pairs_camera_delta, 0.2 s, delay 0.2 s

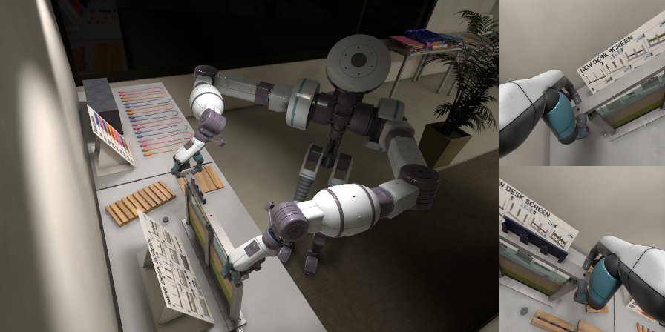R -255 38 1258, -8 78 63, -89 23 -40, 12, tips 24 36 133, 26 82 135, 8 55 79. L -22 336 926, -8 77 63, 89 -23 40, 13, tips 24 -35 133, 26 -80 135, 9 -55 79. Base. Camera 1150, 8 -77 -63

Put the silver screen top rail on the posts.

R: position x=-2 y=+0 z=+1 rotation rx=+0.0 ry=+0.0 rz=+0.0 grip=-12 thumb thumb_x=+1 thumb_y=+5 thumb_z=-2 index index_x=+1 index_y=-6 index_z=-2 middle middle_x=+0 middle_y=+0 middle_z=+0 | L: position x=-1 y=-1 z=+1 rotation rx=-0.1 ry=+0.0 rz=+0.0 grip=-13 thumb thumb_x=+0 thumb_y=-5 thumb_z=-2 index index_x=+1 index_y=+6 index_z=-2 middle middle_x=+0 middle_y=+0 middle_z=+0 | base forward=+0 left=+0 turn_left=+0.0
